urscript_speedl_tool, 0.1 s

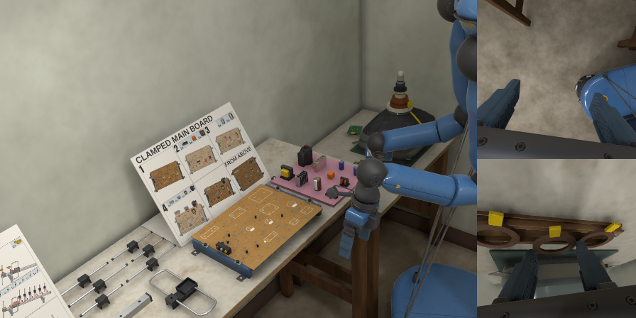R 419 1132 1758, 19 76 63, -96 0 29, 52. L 194 949 1083, -20 98 -1, 63 14 76, 94. Base. Camera 1174, -6 51 86, 99 12 0

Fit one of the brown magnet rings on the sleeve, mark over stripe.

speedl(in_tool([-0.160, 0.082, -0.056, -0.03, 0.01, -0.03]), a=5) # right
rq_move(142) # right
speedl(in_tool([0.000, 0.000, 0.000, 0.00, 0.00, 0.00]), a=5) # left
rq_move(0) # left
set_base([0.000, 0.000, 0.00])
